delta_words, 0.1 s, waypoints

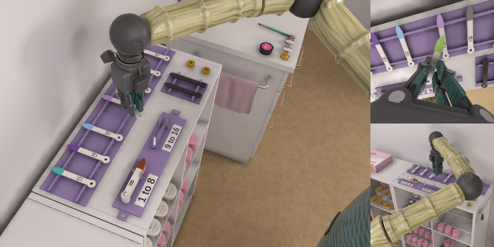R -71 780 648, 0 100 0, 77 0 64, 13. Camera 862, 7 79 60, 100 -9 0

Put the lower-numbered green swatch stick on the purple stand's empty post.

R right 14 near 8 cw 11 close 7
